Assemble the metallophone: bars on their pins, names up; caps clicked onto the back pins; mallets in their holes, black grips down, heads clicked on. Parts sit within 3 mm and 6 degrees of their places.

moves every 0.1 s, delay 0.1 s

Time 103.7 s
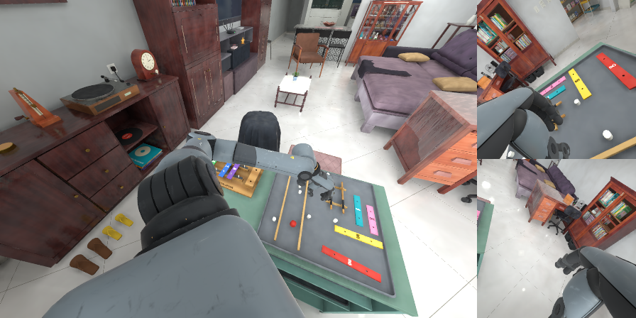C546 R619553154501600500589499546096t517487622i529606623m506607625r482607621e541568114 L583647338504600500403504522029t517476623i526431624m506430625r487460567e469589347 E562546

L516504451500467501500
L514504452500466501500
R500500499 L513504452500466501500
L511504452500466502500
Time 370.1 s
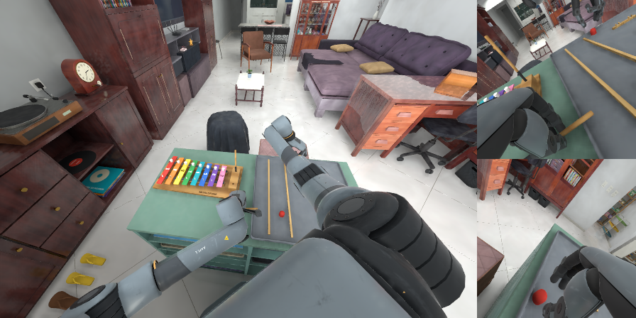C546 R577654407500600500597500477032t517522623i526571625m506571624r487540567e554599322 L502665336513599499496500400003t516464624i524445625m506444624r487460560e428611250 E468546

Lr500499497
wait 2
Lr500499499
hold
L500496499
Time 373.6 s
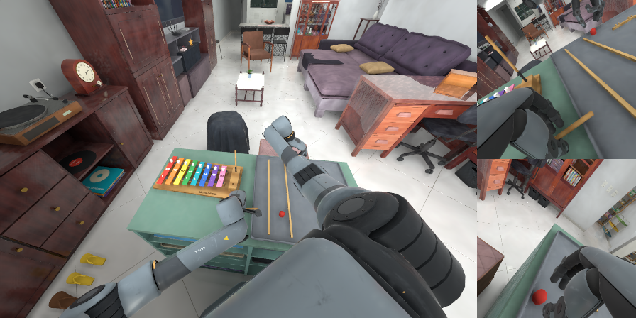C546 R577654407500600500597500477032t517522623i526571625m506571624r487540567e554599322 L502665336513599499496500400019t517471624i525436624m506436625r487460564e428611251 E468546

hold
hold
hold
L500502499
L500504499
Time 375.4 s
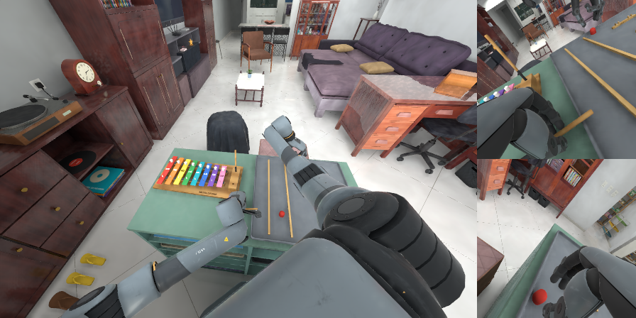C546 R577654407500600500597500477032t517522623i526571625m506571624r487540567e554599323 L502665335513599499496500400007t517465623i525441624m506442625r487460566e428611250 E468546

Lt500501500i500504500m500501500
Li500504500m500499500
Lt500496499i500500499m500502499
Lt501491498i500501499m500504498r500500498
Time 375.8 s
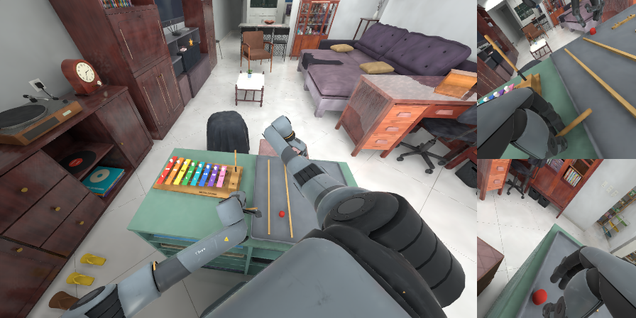C546 R577654407500600500597500477032t517522623i526571625m506571624r487540567e554599322 L502665335513599499496500400006t517466623i524443625m506443625r487460566e428611250 E468546

Lt501489497i500502499m500505498r500500497
Lt501491497r500500497
L500496500i500505499m500505498r500500497
L500492500t500493498r500500497
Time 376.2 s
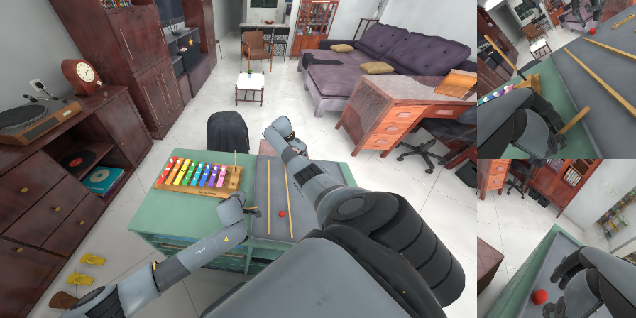C546 R577654407500600500597500477032t517522623i526571625m506571624r487540567e554599322 L502665335513599499496500400004t517463623i525442625m506444625r487460563e428611250 E468546

L500489500r500500497
L500487500
L500488500r500500497e495496504
L500490500
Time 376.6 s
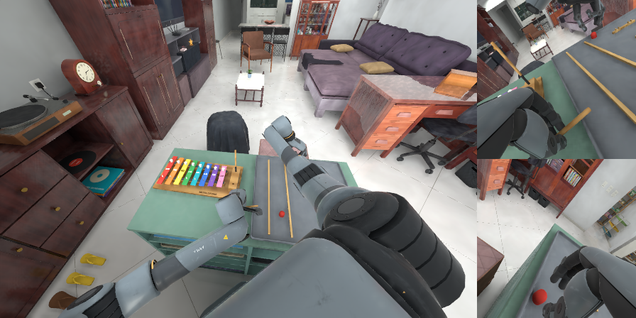C546 R577654407500600500597500477032t517522623i526571625m506571624r487540567e554599322 L502660335513599499496500400004t517464623i524443625m506445624r487460560e427611250 E468546

L500494500
Lr500499499
hold
hold
L500494500i500504498r500499499
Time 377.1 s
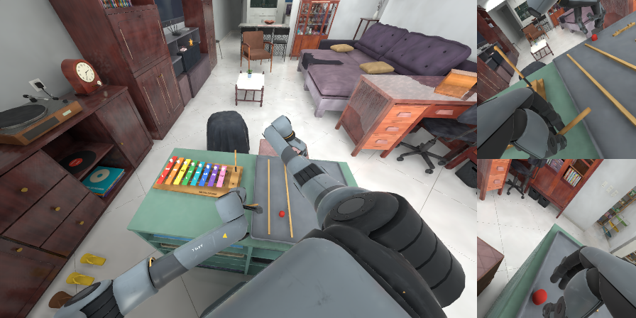C546 R577654407500600500597500477032t517522623i526571625m506571624r487540567e554599322 L502658335513599499496500400004t517464623i524443625m506445624r487459558e426609252 E468546

L499487500500500499500
L498479502500500496500
L497475504501500493500
L495477507501500489500
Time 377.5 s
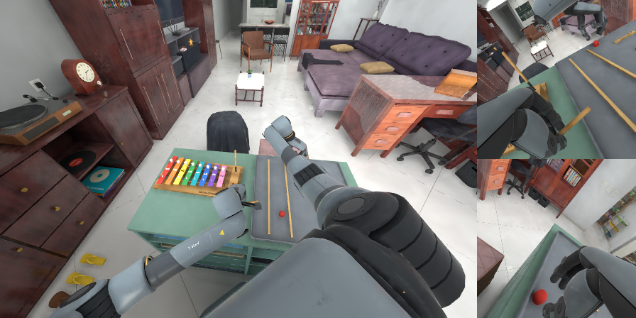C546 R577654407500600500597500477032t517522623i526571625m506571624r487540567e554599322 L502650336518598500496501400004t517464623i524443624m506444624r487458557e424609251 E468546

L493481510501499485500
L492486512501499483500
L492489512502499483500
L492490512502499483500e490501491
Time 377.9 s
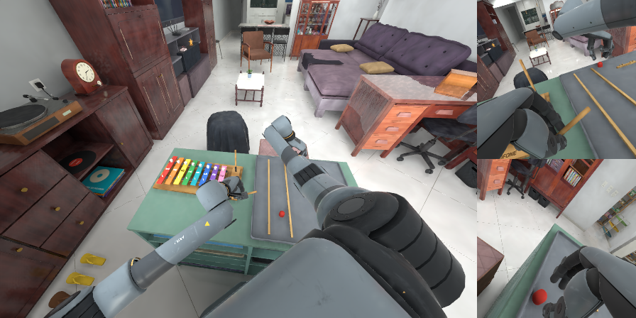C546 R577654407500600500597500477032t517522623i526571625m506571624r487540567e554599322 L499643341541591502498503400004t517464623i524443624m506444624r487458557e420610247 E468546

L492490511502499482500e490500492
L492490512502499482500
L492491512502499482500
L492491512502499482500
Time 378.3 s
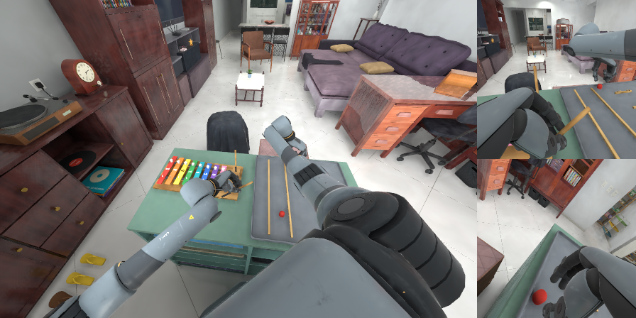C546 R577654407500600500597500477032t517522623i526571625m506571624r487540567e554599322 L497638347564577505500506400004t517464623i524443624m506444624r487458557e416610245 E468546

L493491511502500482500
L493492511502499482500
L493491512502499482500
L493491512502499482500
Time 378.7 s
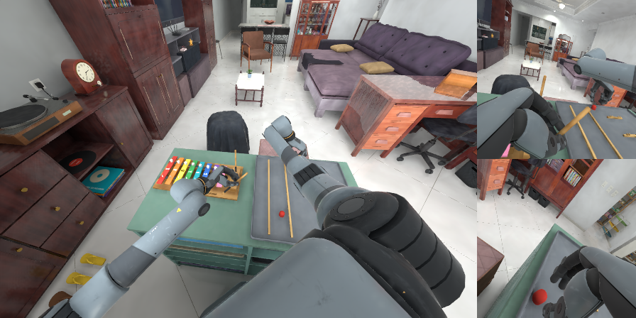C546 R577654407500600500597500477032t517522623i526571625m506571624r487540567e554599322 L495634351581559507502508400004t517464623i524443624m506444624r487458557e414609244 E468546

L493491511502499482500
L493493511501499483500e489484512
L493493512501499484500e498492510
L494492511501499483500
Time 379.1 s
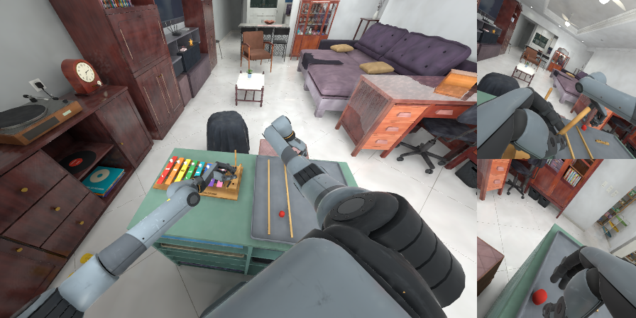C546 R577654407500600500597500477032t517522623i526571625m506571624r487540567e554599322 L492630356593536509506509401004t517464623i524443624m506445624r487458557e410604248 E468546

L496490511501500482500e527519497
L496491510502500483500e532518498
L496493510502500484500e531514500
L495501509502499487500e529509503
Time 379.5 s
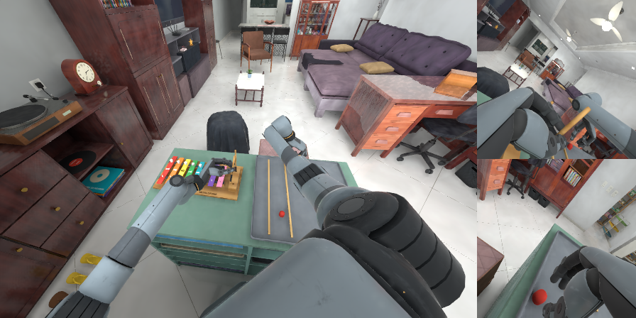C546 R577654407500600500597500477032t517522623i526571625m506571624r487540567e554599322 L490625362599511510509509401004t517464623i524443624m506445624r487458557e419609248 E468546

L496508507501499490500e526506505
L499511503501500493500e519503505
L500511501e511501504
L500507500
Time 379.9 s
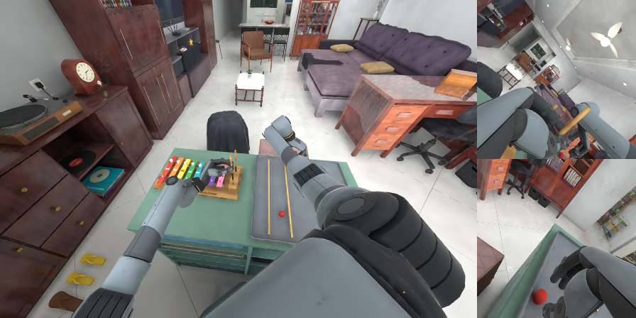C546 R577654407500600500597500477032t517522623i526571625m506571624r487540567e554599322 L489629364599497511511510401004t517464623i524443624m506445624r487458557e431612250 E468546

hold
hold
L501503501499500501500
L502505502499500503500
L502505502
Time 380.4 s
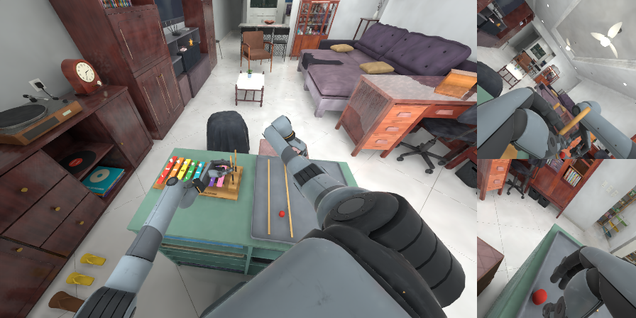C546 R577654407500600500597500477032t517522623i526571625m506571624r487540567e554599323 L490630364599498511511509401004t517464623i524443624m506445624r487458557e432612251 E468546

L501505501499500502500
hold
hold
hold
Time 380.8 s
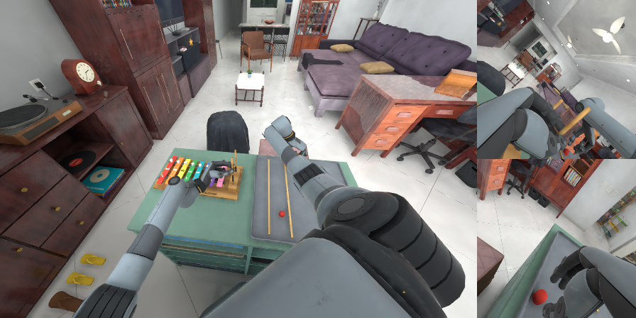C546 R577654407500600500597500477032t517522623i526571625m506571624r487540567e554599322 L490632365599501511510508401004t517464623i524443624m506445624r487458557e432611251 E468546

L500500501
hold
L500501501
hold
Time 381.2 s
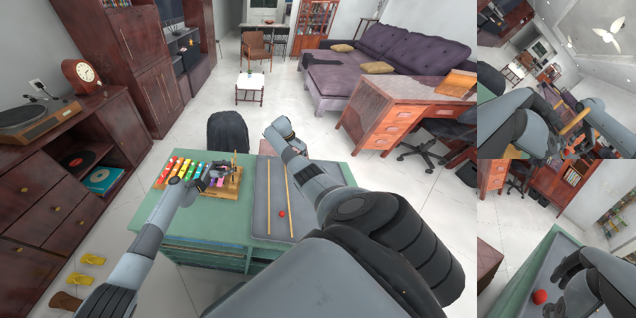C546 R577654407500600500597500477032t517522623i526571625m506571624r487540567e554599322 L490632365599501511510508401004t517464623i524443624m506445624r487458557e432611251 E468546

L500501499
L500501499
hold
L500501500
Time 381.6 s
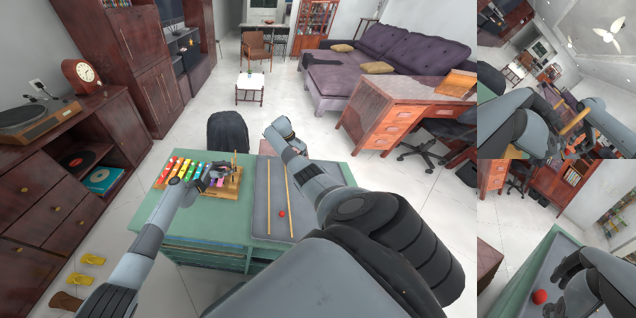C546 R577654407500600500597500477032t517522623i526571625m506571624r487540567e554599322 L490633365599501511511508401004t517464623i524443624m506445624r487458557e432611252 E468546

hold
hold
Lt502492498r500499500
hold
hold
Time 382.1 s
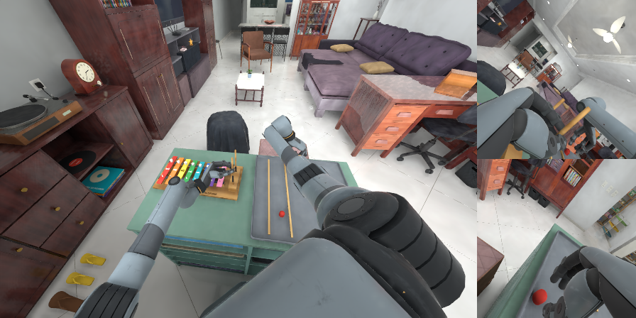C546 R577654407500600500597500477032t517522623i526571625m506571624r487540567e554599322 L490633365599501511511508401004t517464623i524443624m506445624r486458557e432611252 E468546

L500502500
L500504500e500497503
L500506500e500496504
L500508500e501497505
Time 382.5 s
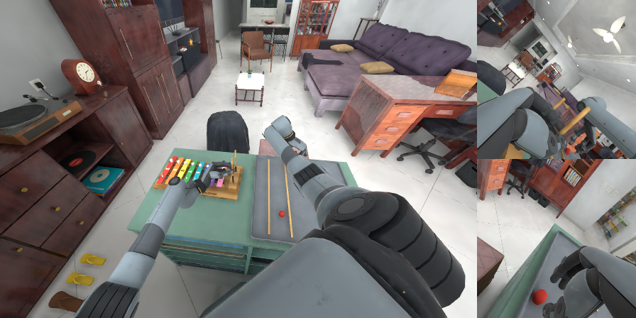C546 R577654407500600500597500477032t517522623i526571625m506571624r487540567e554599322 L490634365599501511510508401004t518464623i524443624m506445624r486457557e433611252 E468546

L500510500e502497505
L500511500e503496506
L500509499e502496506
L500507499e501497504
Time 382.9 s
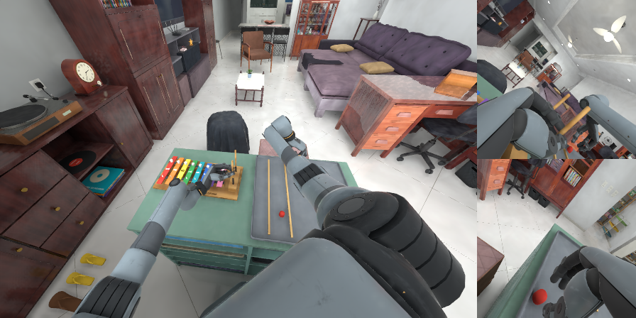C546 R577654407500600500597500477032t517522623i526571625m506571624r487540567e554599322 L490638365599501511510508401004t518464623i524443624m506445624r486457557e434609254 E468546

Le500498503
L500501500
hold
hold
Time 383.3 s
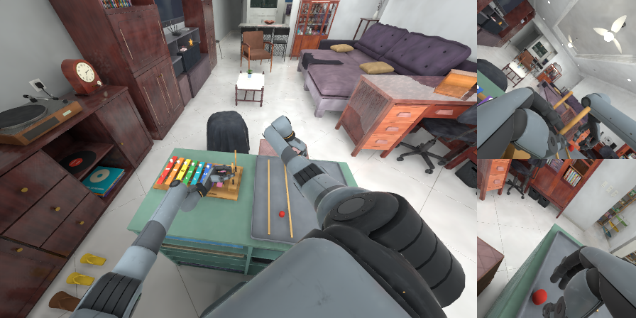C546 R577654407500600500597500477032t517522623i526571625m506571624r487540567e554599322 L490640365599501511511508401004t518464623i524443624m506444624r486457557e434608256 E468546

Lt500494498i500503499m500503499
Lt500498500i500501500m500501500
Lt500501500i500499500m500499500
Lt500501500i500499500
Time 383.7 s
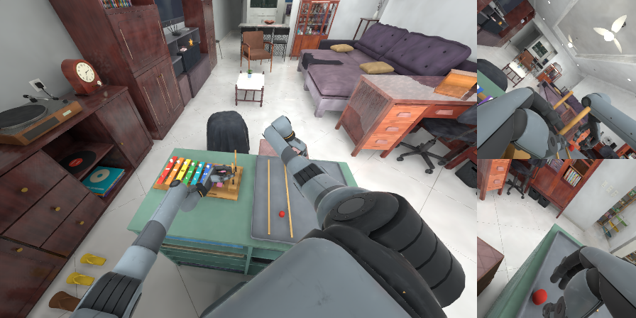C546 R577654407500600500597500477032t517522623i526571625m506571624r487540567e554599322 L490640365599501511510508401006t517465624i525442624m506444625r486457557e434608256 E468546

Lt500502500i500498500m500498500
Lt500502500i500497500m500497500
Lt500505500i501494500m500493500r500501501
Lt500508500i501492500m500490500r500501505
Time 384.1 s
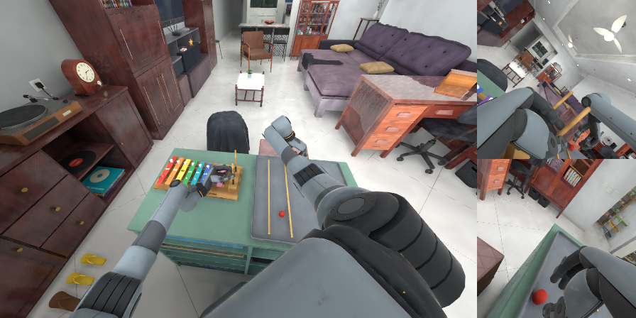C546 R577654407500600500597500477032t517522623i526571625m506571624r487540567e554599322 L490640365599501511510508401012t517468624i525438624m506440625r486457557e434608256 E468546

Lr500503506
Lr500502506
Lr500501505
hold
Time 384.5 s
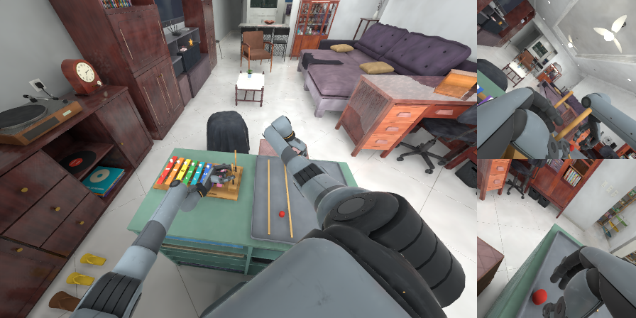C546 R577654407500600500597500477032t517522623i526571625m506571624r487540567e554599322 L490640365599501511510508401026t517474624i525432624m506432625r487460564e434608256 E468546

Lr500500502e497499502
hold
hold
hold
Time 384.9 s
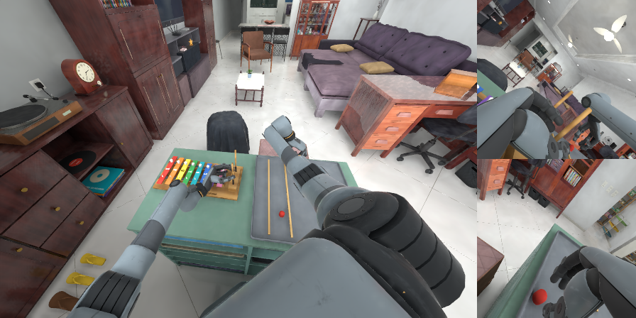C546 R577654407500600500597500477032t517522623i526571625m506571624r487540567e554599322 L490640365599501510510508401026t517474624i525432624m506432625r487460566e433608256 E468546

L499500500
L493500499
L487499498
L479498497
L473495496
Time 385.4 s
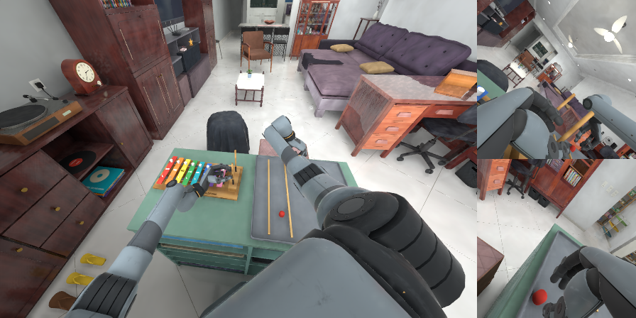C546 R577654407500600500597500477032t517522623i526571625m506571624r487540567e554599322 L485640364599501511510508401026t517474624i525432624m506432625r487460566e430608255 E468546

L469487492500496500500
L468480486500493500500
L465481478501491499500e464510458
L460485474501488499500e466507454
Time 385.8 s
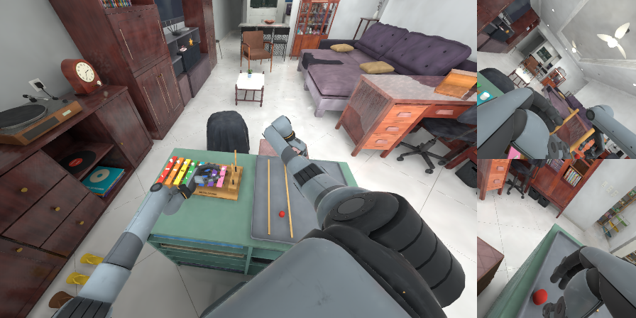C546 R577654407500600500597500477032t517522623i526571625m506571624r487540567e554599323 L470633359598501520520509402026t517474624i525432624m506432625r487460566e417612241 E468546

L458488472500487499500
L457488473500488499500
L457488473500488500500
L457488473500487500500
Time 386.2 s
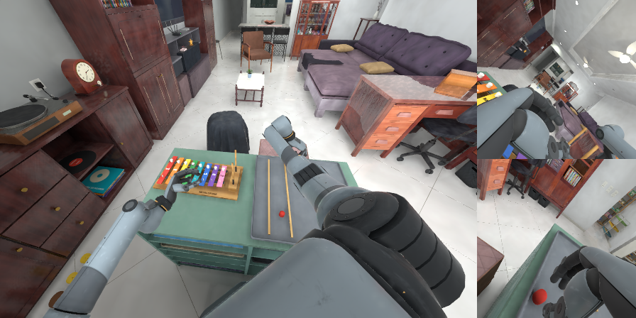C546 R577654407500600500597500477032t517522623i526571625m506571624r487540567e554599323 L451628348592501539538508408026t517474624i525432624m506432625r487460566e405612221 E468546

L457489473501487499500
L458489474501488499500e492495462
L460490476500489500500
L463490478500489500500
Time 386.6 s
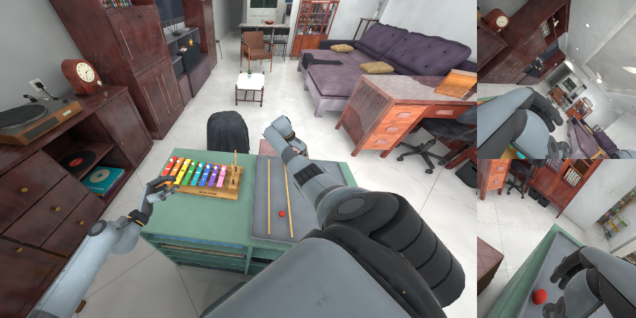C546 R577654407500600500597500477032t517522623i526571625m506571624r487540567e554599323 L434623338584501554553509416026t517474624i525432624m506432625r487460566e401611207 E468546

L469492481501491499500
L476494485501493500500
L483496490500495500500
L489497494500497500500
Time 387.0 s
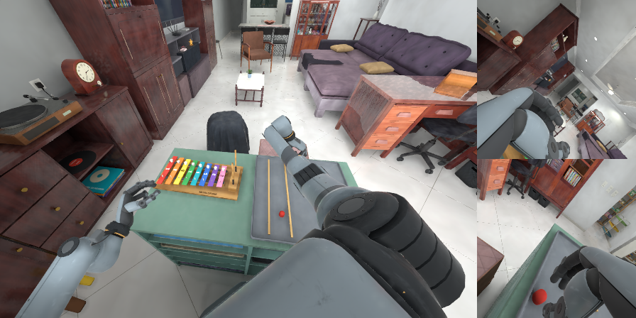C546 R577654408500600500597500477032t517522623i526571625m506571624r487540567e554599323 L421620331577501564564509424026t517474624i525432624m506432625r487460566e400608195 E468546

L495499497
hold
hold
R502505501
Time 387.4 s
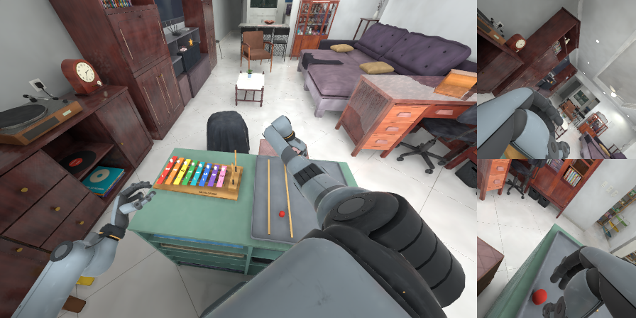C546 R577654407500600500597500477032t517522623i526571625m506571624r487540567e554599322 L419620330576501565565509425026t517474624i525432624m506432625r487460566e400608193 E468546

R503510502
R503514502500501500500
R503516501
R502516501
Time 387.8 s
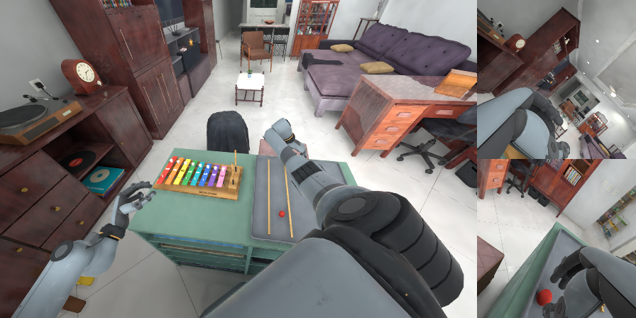C546 R578660408500600500597500476032t517522623i526571625m506571624r487540567e551597324 L419620330576501565565509425026t517474624i525432624m506432625r487460566e400608193 E468546

R501514500
R500510500
R499508500
R499506500
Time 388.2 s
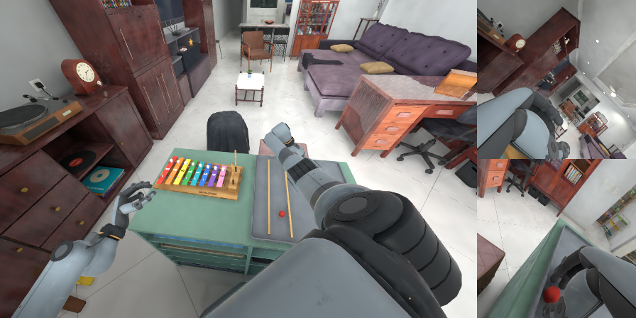C546 R578664408500600500597500476032t517522623i526571625m506571624r487540567e549596326 L419620330576501565565509425026t517474624i525432624m506432625r487460566e400608193 E468546

R500504500
R500505500
hold
hold
R500502500
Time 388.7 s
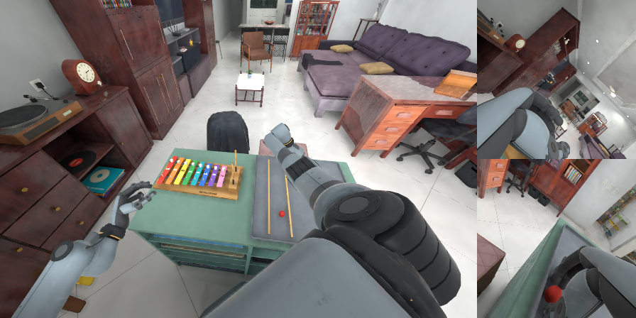C546 R578665409500600500597500476032t517522623i526571625m506571624r487540567e548596327 L419620330576500565565509425026t517474624i525432624m506432625r487460566e400608194 E468546

R500499500
R500496500t501499500i500500499
R500494500t500499500
hold
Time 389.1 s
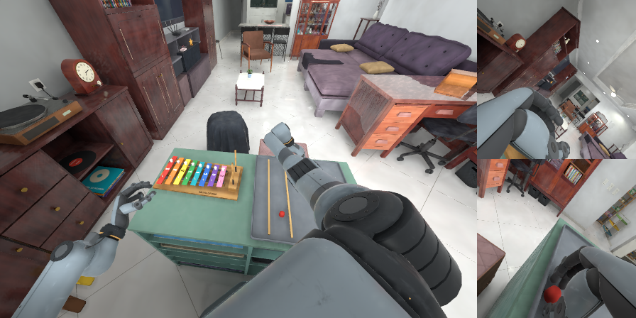C546 R578664408500600500597500476033t517522623i526571624m506571624r487540567e549596325 L419620330576501565565509425026t517474624i525432624m506432625r487460566e400608193 E468546

R500498499
Ri500500501
hold
Rt500503500i500499500m500498500
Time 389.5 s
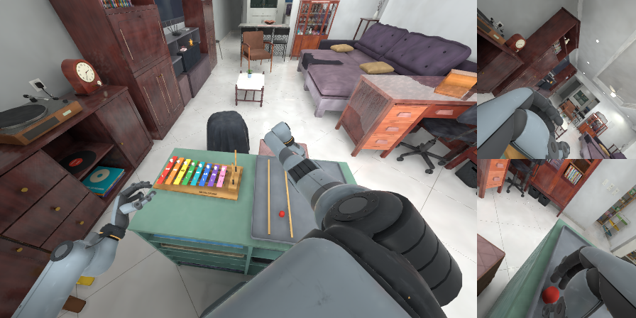C546 R578663408500600500597500476033t517522623i526572625m506571624r487540567e550597325 L419620330576501565565509425026t517474624i525432624m506432625r487460566e400608193 E468546

Rt500505500i499495500m500496500
R500500500m500496500
Rt500504500i500495500m500495500
Rt500504500i499495500m500496500
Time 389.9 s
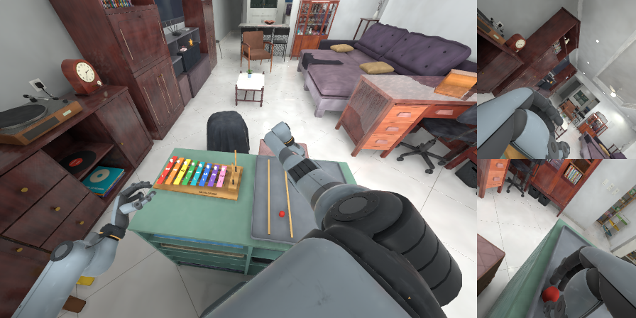C546 R578663408500600500597500476023t517527623i525567625m506567624r487540567e549597325 L419620330576501565565509425026t517474624i525432624m506432625r487460566e400608193 E468546

Ri500495500m500495500
Rt500504500i500495500m500495500
Rt500499500i500500499m500495500
Rm500495500
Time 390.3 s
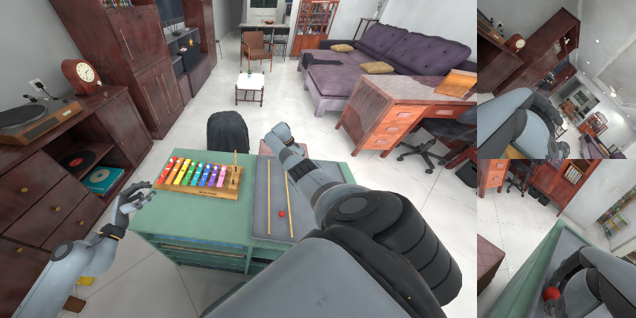C546 R578663408500600500597500476018t517528624i525563625m506562625r487540567e549597325 L419620330576501565565509425026t517474624i525432624m506432625r487460566e400608193 E468546

Rt501507498i500495499m500498499
Rt502518495i499490498m500496497r500500497
Rt501516496i499492498
Rt502517495i499491497m500495497r500500497
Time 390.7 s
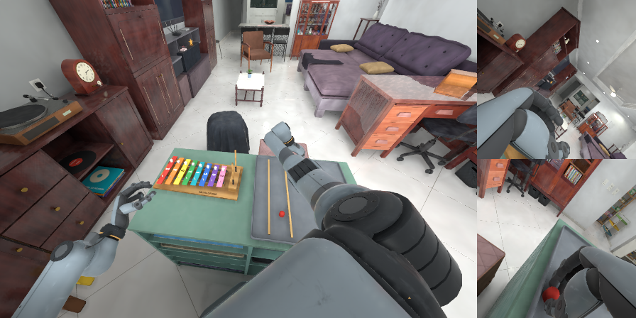C546 R578663408500600500597500476015t517529623i525562625m506560624r487540565e549597325 L419620330576501565565509425026t517474624i525432624m506432625r487460566e400608193 E468546

Rt502519494i499489497m500493497r500500497
Rt503520494m500492497r500500497
Rt503520494r500500497
Rt503521494i499488496r500500497
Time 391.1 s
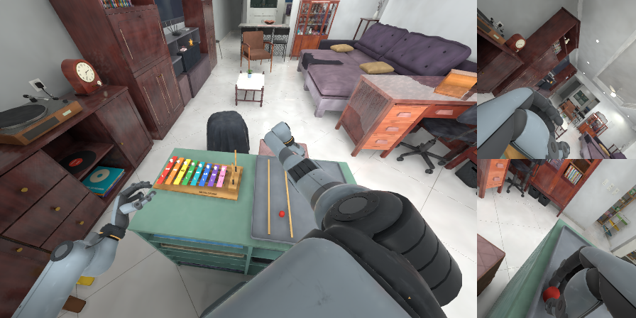C546 R578663408500600500597500476014t516530623i525562625m506560624r487540561e549597325 L419620330576501565565509425026t517474624i525432624m506432625r487460566e400608193 E468546

Rt503521493i499487495
Rm500491496r500501498
R500496499r500501498
R500491499t503522493
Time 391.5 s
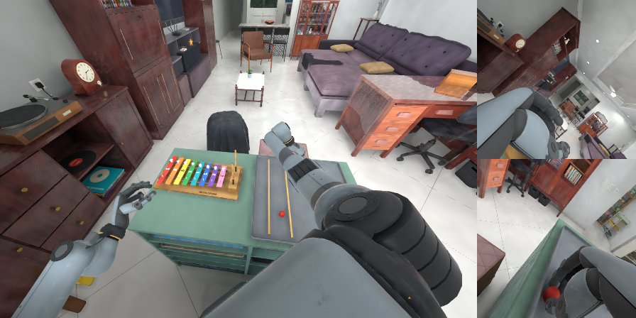C546 R578662408500600500597500476014t516530623i525562625m506560624r487541558e550597325 L419620330576501565565509425026t517474624i525432624m506432625r487460566e400608193 E468546

R500484500
R499478500500499500500t504522492r500501499
R495471499500497500500
R490465497500494500500
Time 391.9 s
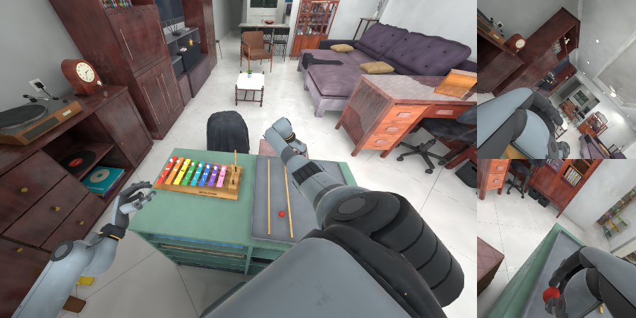C546 R578655408500600500597500477014t516530623i525562625m506560624r487542557e552598323 L419620330576501565565509425026t517474624i525432624m506432625r487460566e400608193 E468546

R481464494500490500500t503523492i499485495r500501500e515509488
R474467492500486500500t504526490i499484494m500489495
R468474490499483500500i499483494
R466480490499481501500
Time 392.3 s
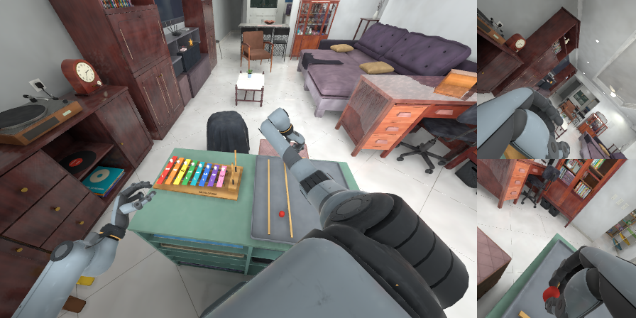C546 R568640406500600501600500494014t516531623i525562625m506560624r486543557e558602318 L419620330576501565565509425026t517474624i525432624m506432625r487460566e400608193 E468546

R466483490500481501500
R466485490500481500500 L500499500500499500500
R465486490499481500500
R465486490499481501500e504503495
